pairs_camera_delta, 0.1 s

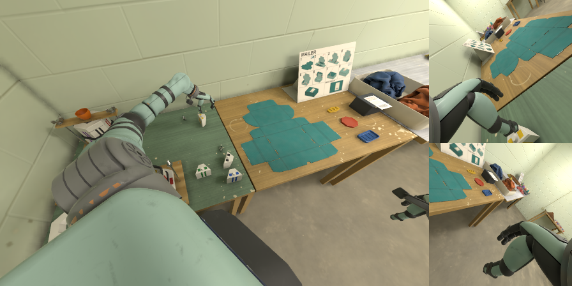R 521 188 396, 4 60 80, 88 -40 25, 50, tips 13 8 105, 18 71 105, 4 71 106. L -44 -184 779, 5 61 79, -89 38 -23, 54, tips 13 -6 105, 17 -73 106, 4 -73 105. Base. Head 42 50. Camera 644, -5 -60 -80

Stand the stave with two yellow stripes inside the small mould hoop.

R: position x=+0 y=+0 z=+0 grip=+1 thumb thumb_x=+0 thumb_y=+0 thumb_z=+0 index index_x=+0 index_y=+0 index_z=+0 middle middle_x=+0 middle_y=+0 middle_z=+0 | L: position x=-26 y=-7 z=+33 rotation rx=-0.1 ry=-0.1 rz=+0.7 grip=+1 thumb thumb_x=+0 thumb_y=+0 thumb_z=+0 index index_x=+0 index_y=+0 index_z=+0 middle middle_x=+0 middle_y=+0 middle_z=+0 | base forward=+0 left=+0 turn_left=+0.0
